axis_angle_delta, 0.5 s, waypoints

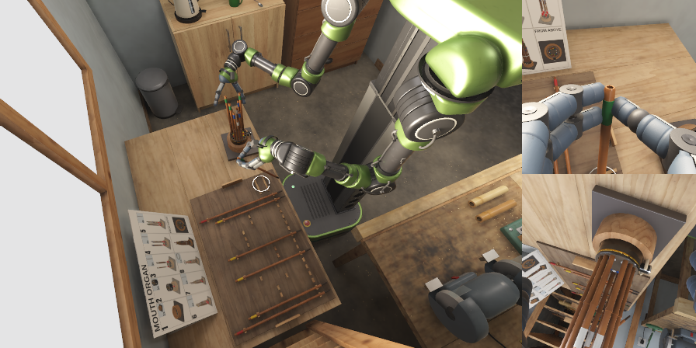R 464 -378 937, 18 66 -73, -90 -19 -39, 126, tips 0 -75 146, 12 74 147, -12 74 147. L 496 34 1093, 76 -24 -60, -23 -97 9, 3, tips 0 10 145, 12 -11 146, -12 -11 147. Base. Camera 559 502 1911, -12 -43 -90, -96 28 0

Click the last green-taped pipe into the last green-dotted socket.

right position: 0.0 0.0 0.0; thumb: 0.0 0.1 0.0; index: 0.0 0.0 0.0; middle: 0.0 0.0 0.0
left position: -7.3 -20.5 3.5; rotation: -0.30 -0.76 -0.57 37.3; gripper: 0.0; thumb: 0.0 -1.3 -0.6; index: 0.0 1.2 -0.5; middle: 0.0 1.4 -0.6
base: 0.0 0.0 0.0
